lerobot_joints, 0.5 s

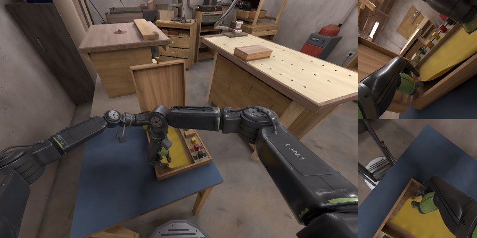R joints 78 5 -94 83 95 -79 -30, 370 51 50, -3 -46 -89, -36 83 -42, 7, tips 15 31 124, 15 62 125, 6 44 70, -10 40 63, -21 40 56. L joints 59 42 -75 77 125 -35 -79, 569 112 45, 29 -34 -90, -20 89 -40, 7, tips 15 -31 124, 16 -62 125, 6 -44 70, -10 -41 63, -21 -39 56. Torso joints 433. Base. Camera 105 0 579, 70 -1 -71, -2 -100 0
{"right_j1.pos": 78.5, "right_j2.pos": 4.7, "right_j3.pos": -94.1, "right_j4.pos": 82.8, "right_j5.pos": 94.7, "right_j6.pos": -78.9, "right_j7.pos": -30.3, "right_grip.pos": 7, "right_thumb_x.pos": 14.6, "right_thumb_y.pos": 31.1, "right_thumb_z.pos": 124.2, "right_index_x.pos": 15.4, "right_index_y.pos": 61.9, "right_index_z.pos": 125.1, "right_middle_x.pos": 6.5, "right_middle_y.pos": 43.8, "right_middle_z.pos": 70.1, "right_ring_x.pos": -9.9, "right_ring_y.pos": 39.8, "right_ring_z.pos": 62.6, "right_little_x.pos": -21.4, "right_little_y.pos": 40.1, "right_little_z.pos": 55.8, "left_j1.pos": 59.4, "left_j2.pos": 42.4, "left_j3.pos": -75.1, "left_j4.pos": 77.3, "left_j5.pos": 125.4, "left_j6.pos": -35.0, "left_j7.pos": -79.4, "left_grip.pos": 7, "left_thumb_x.pos": 15.0, "left_thumb_y.pos": -30.8, "left_thumb_z.pos": 124.0, "left_index_x.pos": 15.8, "left_index_y.pos": -62.3, "left_index_z.pos": 125.0, "left_middle_x.pos": 6.3, "left_middle_y.pos": -43.7, "left_middle_z.pos": 70.1, "left_ring_x.pos": -9.9, "left_ring_y.pos": -40.5, "left_ring_z.pos": 63.1, "left_little_x.pos": -21.2, "left_little_y.pos": -39.4, "left_little_z.pos": 56.4, "t1.pos": 432.6, "forward.pos": 0.0, "left.pos": 0.0, "turn_left.pos": 0.0}

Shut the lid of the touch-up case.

{"right_j1.pos": 80.0, "right_j2.pos": 4.0, "right_j3.pos": -94.3, "right_j4.pos": 83.3, "right_j5.pos": 96.1, "right_j6.pos": -79.0, "right_j7.pos": -29.2, "right_grip.pos": 15, "right_thumb_x.pos": 14.6, "right_thumb_y.pos": 26.1, "right_thumb_z.pos": 124.2, "right_index_x.pos": 14.4, "right_index_y.pos": 67.9, "right_index_z.pos": 125.1, "right_middle_x.pos": 6.6, "right_middle_y.pos": 43.7, "right_middle_z.pos": 73.8, "right_ring_x.pos": -10.0, "right_ring_y.pos": 40.0, "right_ring_z.pos": 66.1, "right_little_x.pos": -21.9, "right_little_y.pos": 40.1, "right_little_z.pos": 58.7, "left_j1.pos": 60.0, "left_j2.pos": 44.2, "left_j3.pos": -74.8, "left_j4.pos": 79.1, "left_j5.pos": 125.2, "left_j6.pos": -35.6, "left_j7.pos": -78.4, "left_grip.pos": 15, "left_thumb_x.pos": 15.0, "left_thumb_y.pos": -25.8, "left_thumb_z.pos": 124.0, "left_index_x.pos": 14.8, "left_index_y.pos": -68.3, "left_index_z.pos": 125.0, "left_middle_x.pos": 6.3, "left_middle_y.pos": -43.9, "left_middle_z.pos": 74.2, "left_ring_x.pos": -10.0, "left_ring_y.pos": -40.4, "left_ring_z.pos": 66.0, "left_little_x.pos": -21.2, "left_little_y.pos": -39.4, "left_little_z.pos": 58.4, "t1.pos": 434.1, "forward.pos": 0.0, "left.pos": 0.0, "turn_left.pos": 0.0}
